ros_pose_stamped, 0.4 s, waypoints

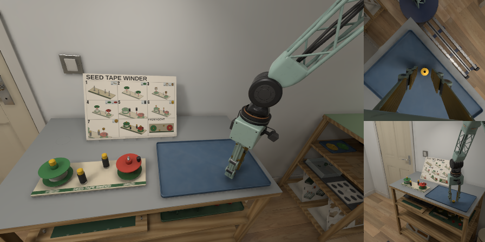R 571 -420 48, -1 0 -100, 77 64 0, 50. Base. Camera 908 -19 560, -20 -80 -56, -98 17 10
pose: {position: {x: 0.5715, y: -0.4198, z: 0.0483}, orientation: {x: -0.422, y: -0.906, z: 0.001, w: 0.003}}
gripper: {position: 0.0500}
base: {forward: 0.0000, left: 0.0000, turn_left: 0.000}

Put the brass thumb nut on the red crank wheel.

pose: {position: {x: 0.5715, y: -0.4198, z: 0.0383}, orientation: {x: -0.422, y: -0.906, z: 0.001, w: 0.000}}
base: {forward: -0.0004, left: -0.0002, turn_left: 0.001}
